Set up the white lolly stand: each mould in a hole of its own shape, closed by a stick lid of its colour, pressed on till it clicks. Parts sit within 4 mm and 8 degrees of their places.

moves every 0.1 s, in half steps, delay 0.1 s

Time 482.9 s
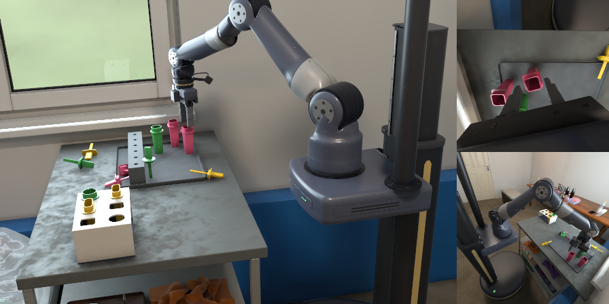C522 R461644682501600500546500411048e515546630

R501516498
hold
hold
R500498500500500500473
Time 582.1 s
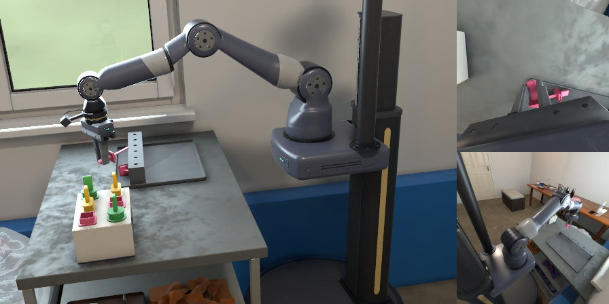C522 R406646611503600504429499570019e482560628

R600492461503434499500
R598504462503434497500
R598510462505434498500
R593520463505438498500
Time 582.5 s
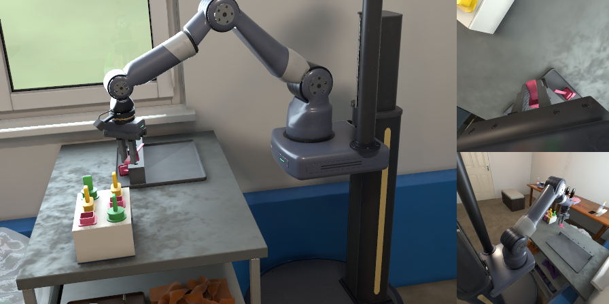C522 R424644603500600507406498533019e495544624

R590532466503440497500
R573550474503450499500
R548564483501468498500
R528572490501482498500
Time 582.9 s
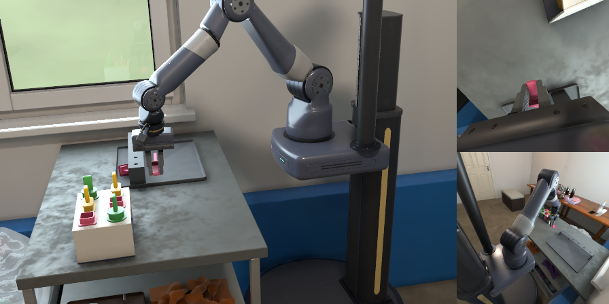C522 R444650595498599510401499487019e503538618

R510568498
R502550501
R501532503
R501514503
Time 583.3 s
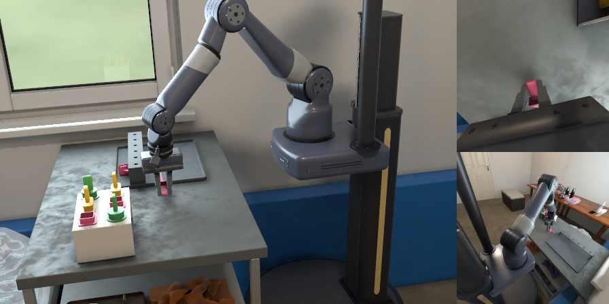C522 R449667593497599511403500476019e499545614

R501506503
hold
hold
hold
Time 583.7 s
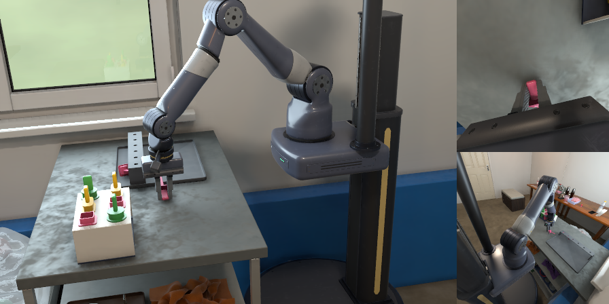C522 R449669593497599511403500476019e498546613

R502498501500500500520
hold
hold
hold
hold
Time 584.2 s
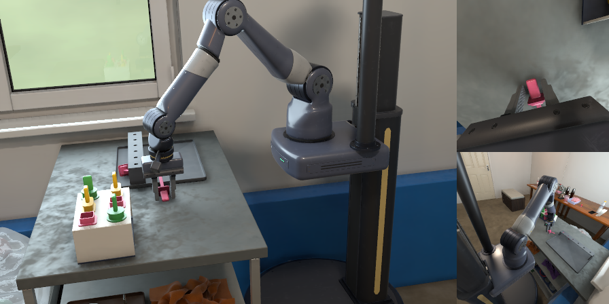C522 R449669593497599511403500476039e498546613

hold
R501496503507500503500
R500494504521500507500
R502494505536500508500
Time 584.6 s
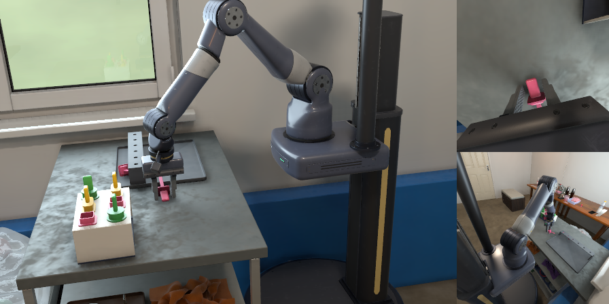C522 R449669593496599515403499476039e498546613

R501494507547498511500
R499492508552498515500
R501492509554500516500
R501494509553500513500
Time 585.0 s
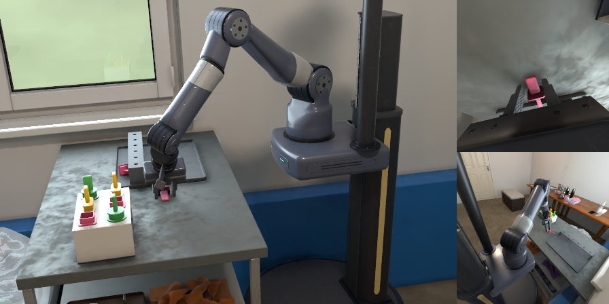C522 R448667595487587548403499475039e500552603

R501498509553498513500
R501500509549498514500
R501500507539500510500
R500500506527500507500
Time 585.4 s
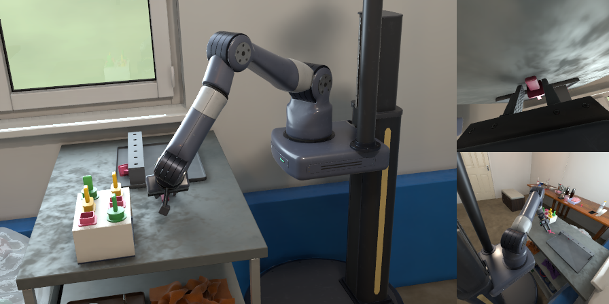C522 R448667596480562576403500474039e500566591

R500500504519498506500
R501500503512500503500
R503500503506500500500
hold
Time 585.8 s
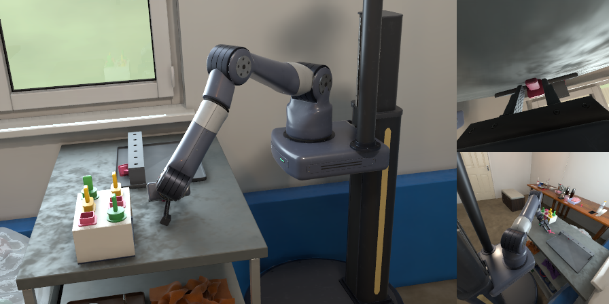C522 R448667596478550584403500475039e500574587

hold
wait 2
R501498503500500500461
hold
hold
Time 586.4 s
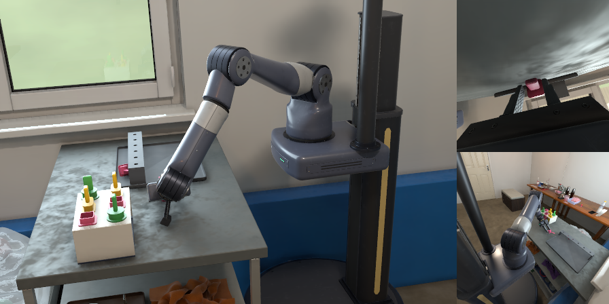C522 R448667596478550584403500474034e500574586

hold
hold
hold
R502484501
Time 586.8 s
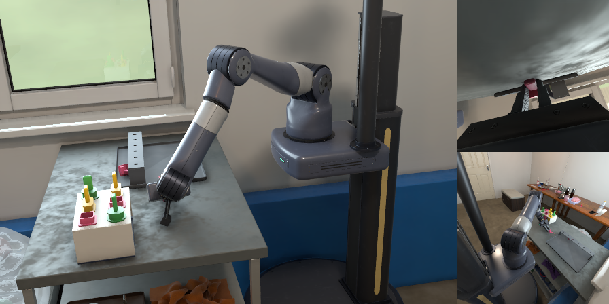C522 R448667596478550584403500474019e500574586

R502456501
R499428502
R499406502
R500398500499500502500
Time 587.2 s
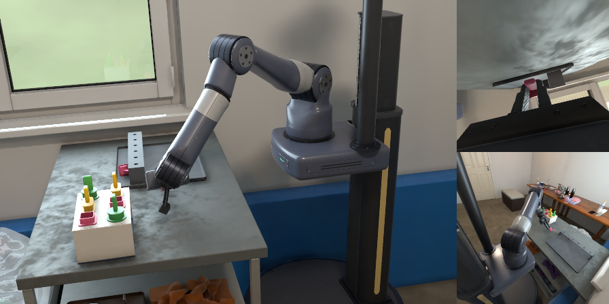C522 R448658596478550584403500474019e502567588

R499394497
R491394490494502508500
R481400477485506520500
R472416463474510531500
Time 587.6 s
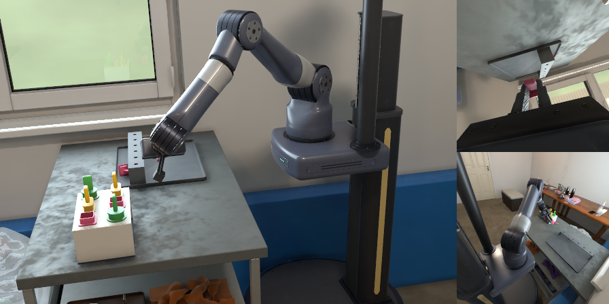C522 R447633594476552582403494475019e507553594

R463436448462512540500
R458458439455516546500
R458472435452518549500
R458486433451518545500
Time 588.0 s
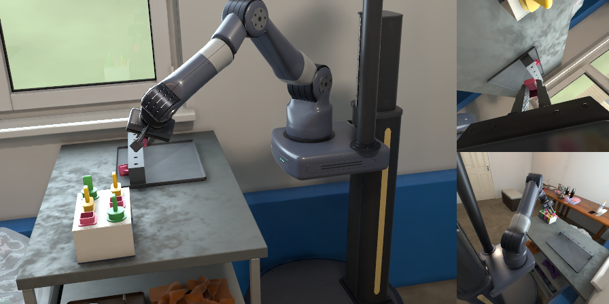C522 R438621582466565568409459493019e511546597

R458490429448520541500
R459492427445522540500
R461490426444522537500
R462486424442522535500
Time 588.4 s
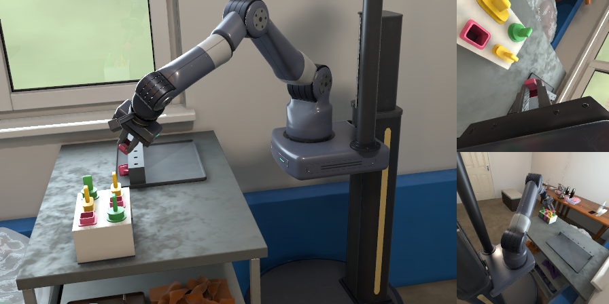C522 R429619566452574547428436527019e511546596

R463482422441524532500
R467478424443524528500
R469472422439524527500
R470466421436524523500
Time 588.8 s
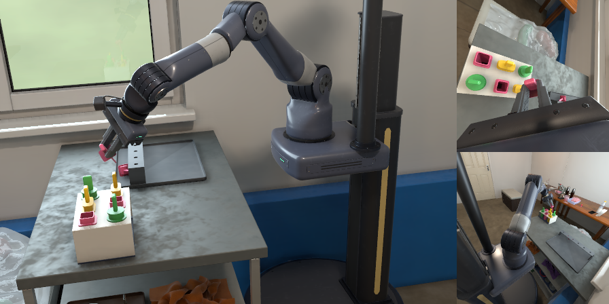C522 R422615551442577527448440561019e511548595

R474460422437522522500
R477462425439520518500
R478470428437520515500
R481494440446518510500
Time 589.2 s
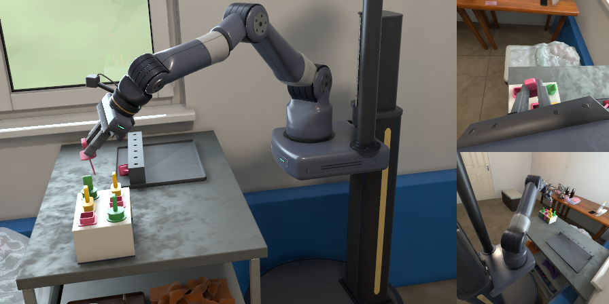C522 R415606532431572499472475593019e511549594

R490522457458512507500
R495546474474506505500
R499562491488502502500
R502560501
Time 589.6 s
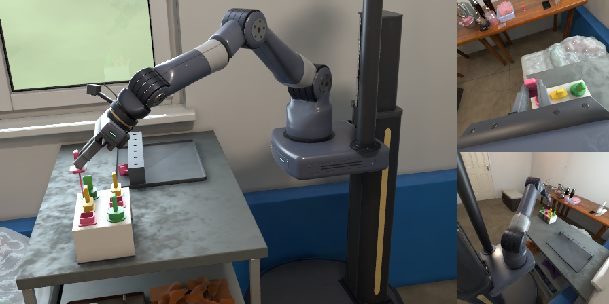C522 R412611523427567487481499598019e510552592

R503542503
R503524503
R501510503
R501502503
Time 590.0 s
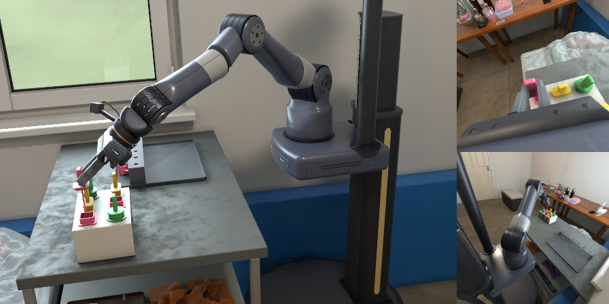C522 R412621523427567486481500598019e509555591

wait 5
R501496503
hold
hold
hold
R507514505
R511532505
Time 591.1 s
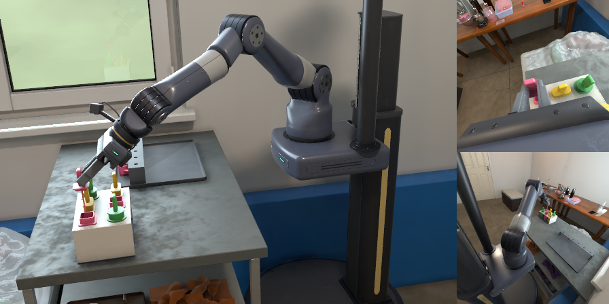C522 R412622523427567486481500598019e508555591

R507550503
R504556502
R503554503
R503538503
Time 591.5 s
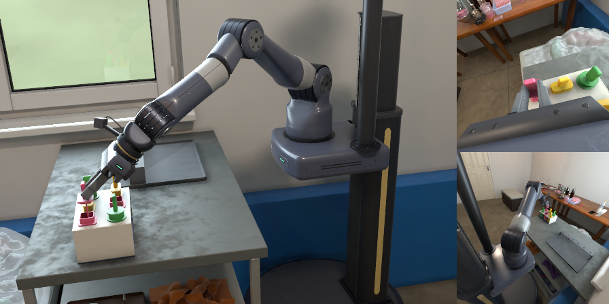C522 R413632523427567486481500598019e507558589

R501522503
R501512503
R501508503
R502504501
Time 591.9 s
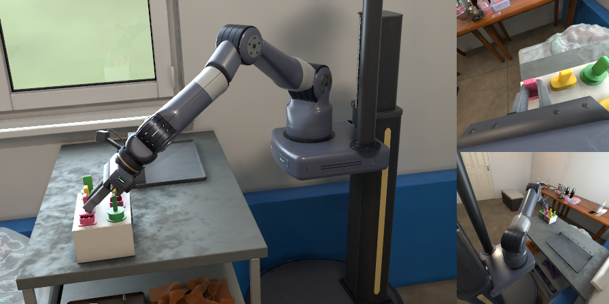C522 R413638523427567486481500598020e507561588

R502504501
hold
hold
R501512503
R501520503
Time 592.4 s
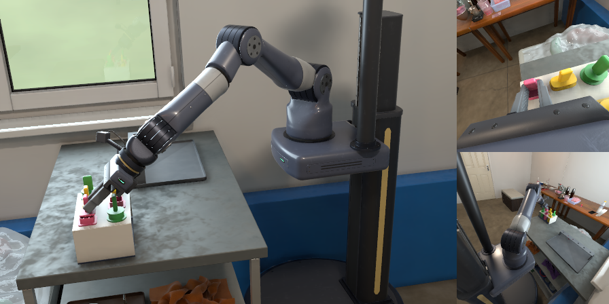C522 R413638523426566486481500598021e506562588

R501526503
hold
R501518503
R501508503
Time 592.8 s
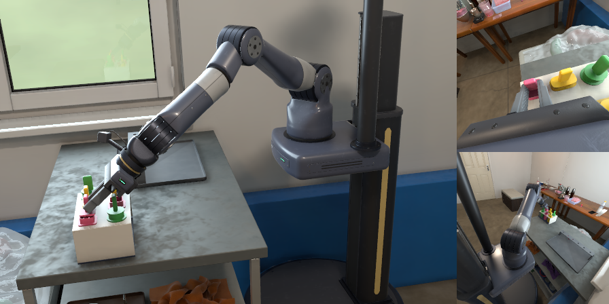C522 R413638523426565486481500598021e506562587

R501504503
hold
hold
R501516503
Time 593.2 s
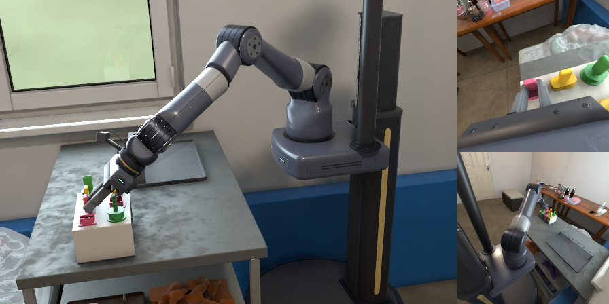C522 R413638523427566486481500598021e506562588

R501526503
R501532503
R501534503
R501522503
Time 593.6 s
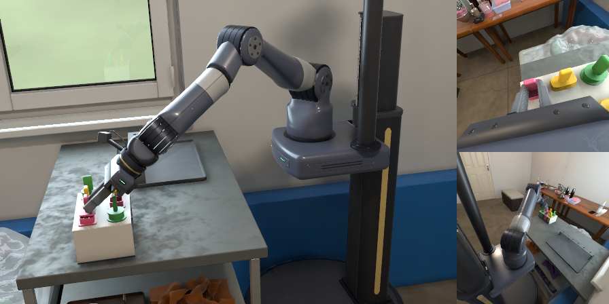C522 R413638523425565485481500598021e506562587

R501508503
R501504503
hold
hold
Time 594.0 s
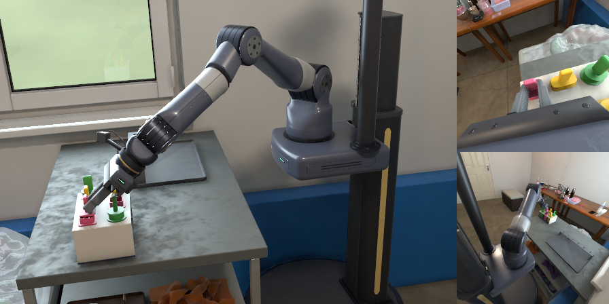C522 R413638523427566486481500598021e507562588

R501498503
R501494503
R499492502
R497494501
R497500501
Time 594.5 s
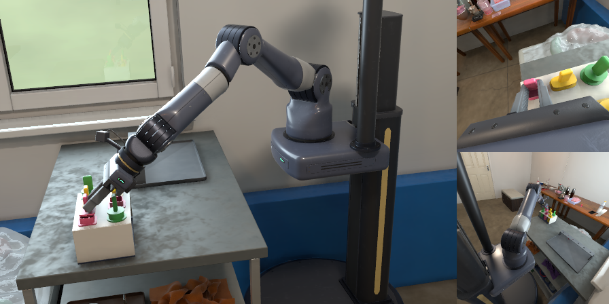C522 R413638523427567486481500598021e506561588

R499506502
R501514503
R502522501
R501520503
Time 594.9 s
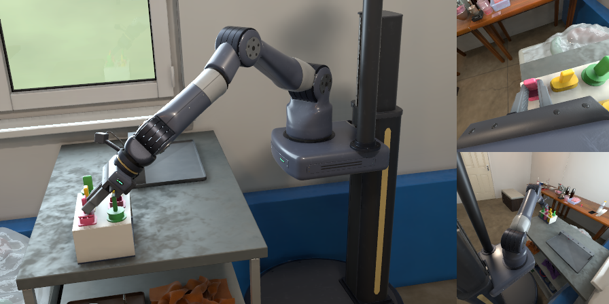C522 R412639523427567486481500598021e506563587

R503520503
R503510503
R503500503
R502498505
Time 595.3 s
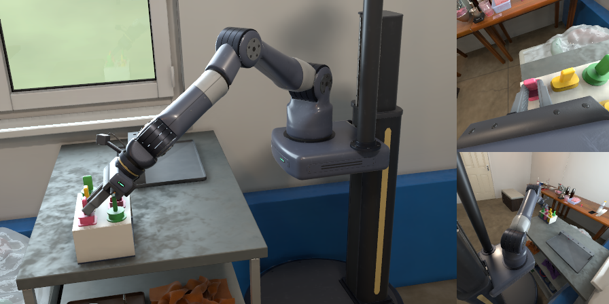C522 R412639522426565485481500598021e506563587

hold
hold
R501510503
R503520503
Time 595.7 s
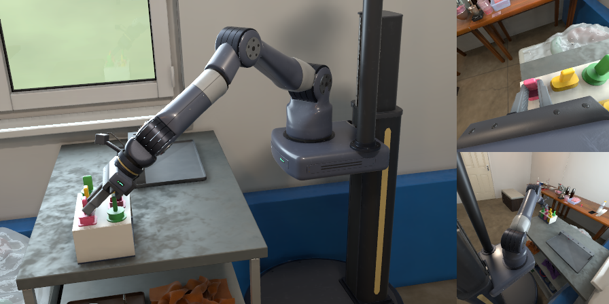C522 R413639523427566485481500598021e506562587

R503526503
hold
R502512505
R502500505
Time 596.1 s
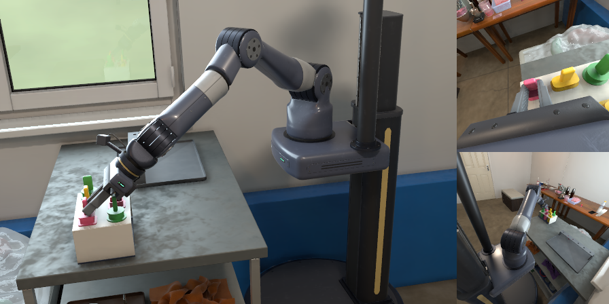C522 R413640522426565485481500598021e506563587

R502496505502500496500
hold
hold
R502496505500500500512
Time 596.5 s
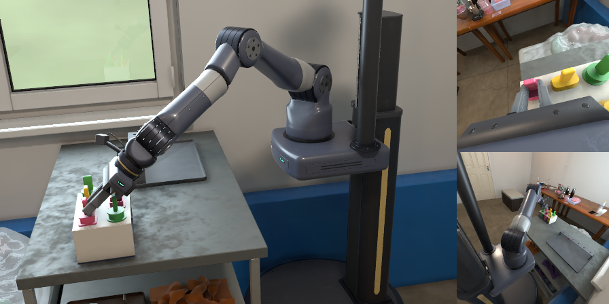C522 R413640522427567485480500598021e506563587

hold
R501496503
hold
R506494502
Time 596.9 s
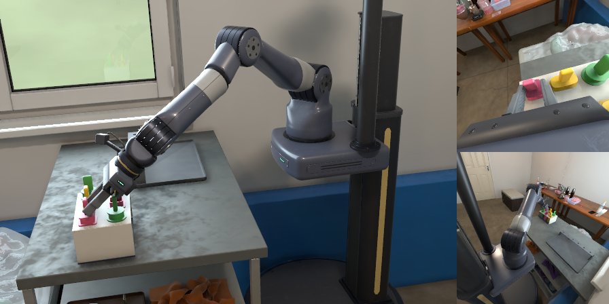C522 R413640523427567485480500598033e506562588

R522478505
R537460509
R537446511
R523440512501504498500
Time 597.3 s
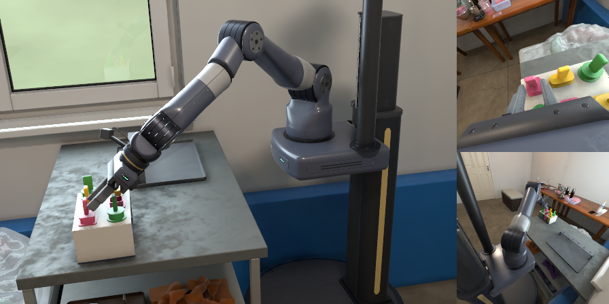C522 R417635524427567485480500598033e509557589

R502442522496512494500
R481452540490520492500
R464472565486534488500
R457492584483546484500
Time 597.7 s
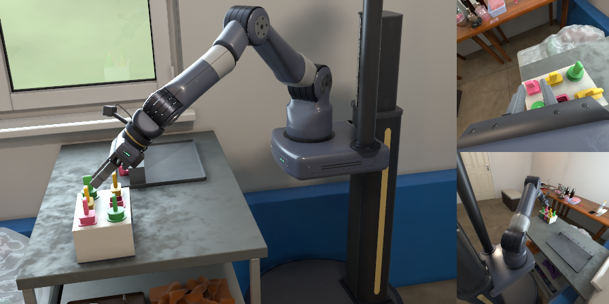C522 R418624529428569489489504599033e511550593

R454508596479552483500
R457514599476556484500
R463516601476556484500
R466516603477558482500
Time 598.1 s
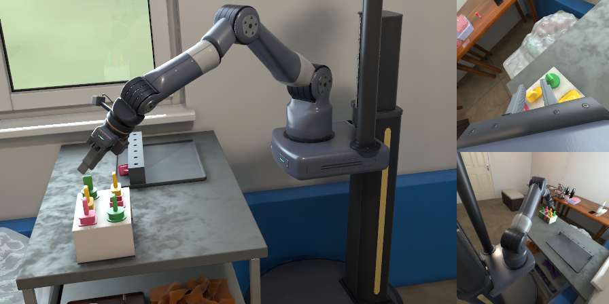C522 R408625548436577504528519594033e505550599

R472518605477560482500
R477518603476562484500
R481516603476564484500
R486512602477564482500
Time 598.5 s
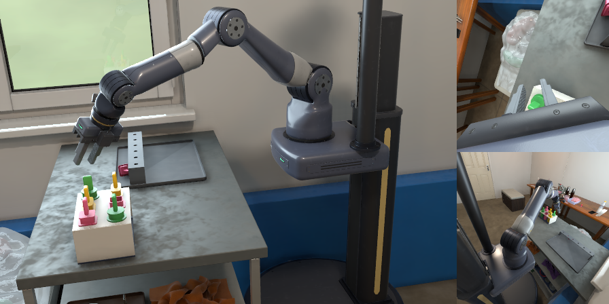C522 R401629571451586515569527567033e497552606

R492512603477564482500
R495512602477564482500
R500510595479564483500
R504508595479566483500
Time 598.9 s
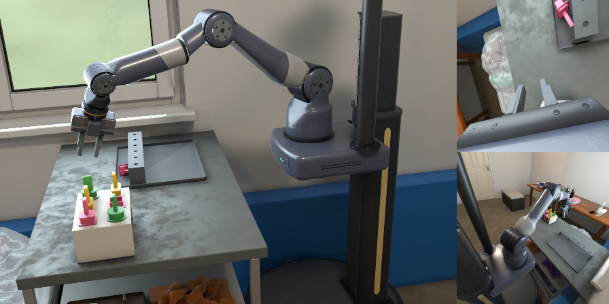C522 R399632592472594518595524522033e490555616

R508504590480564481500
R509500588480564481500
R511498584480564481500
R515494584479564478500
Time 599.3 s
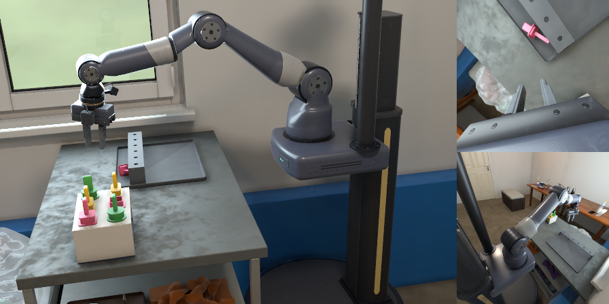C522 R400633610490599512596512477033e484557627

R518490583479564476500
R518488581481562477500
R517496574483556478500
R517508563485550479500
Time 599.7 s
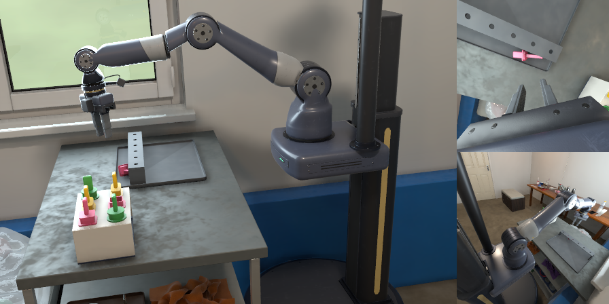C522 R403632630511599494570488429033e480559641

R514536545489536485500
R511564531493522491500
R507574514496510494500
R505568504
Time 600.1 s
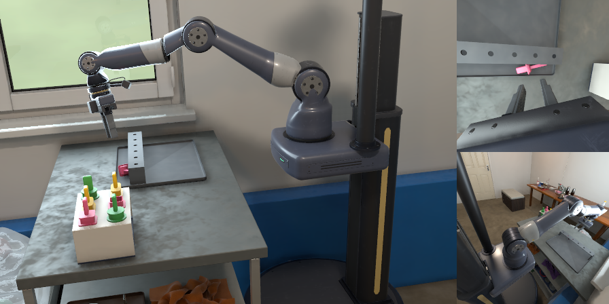C522 R406639640519596481545474415033e477564650

R503550499
R505532498
R503514497
R503506499
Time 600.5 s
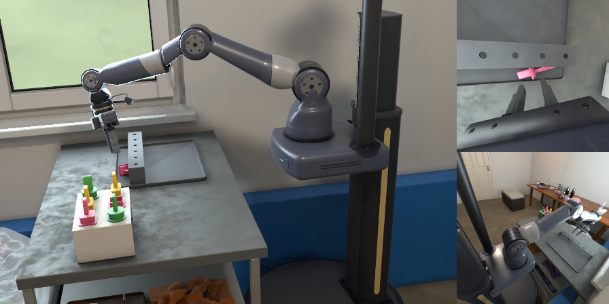C522 R407651641520596480544473414033e475569650

R502502501
hold
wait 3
R503498499
hold
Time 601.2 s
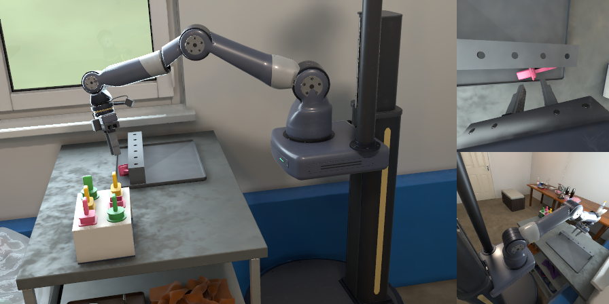C522 R407652640520596480544473414033e475569650

hold
hold
R510512496500502500496
R520526493
R518534492
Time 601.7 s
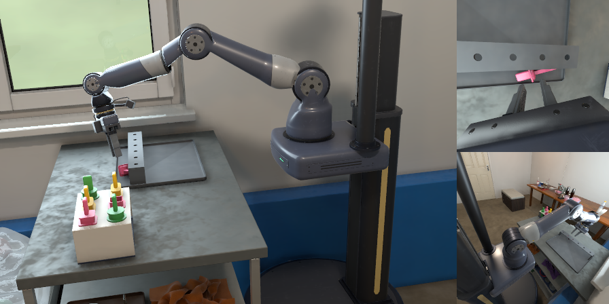C522 R408654640520596480543473414029e475569650

R514538493
R509532495
R506522496
R503510499
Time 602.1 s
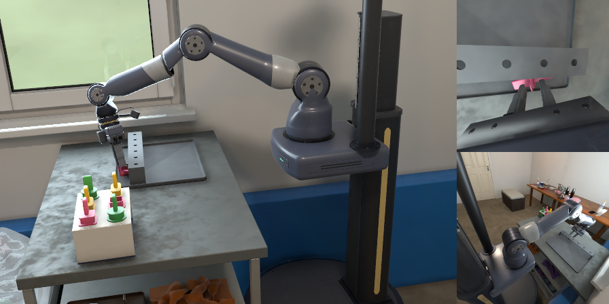C522 R410661638520596480543473414029e475569649

hold
R502498501
hold
R502498501500500500471
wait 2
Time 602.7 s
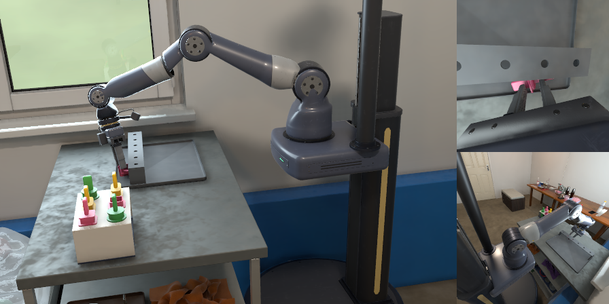C522 R411663638520596480543473414028e475570649

hold
hold
hold
hold
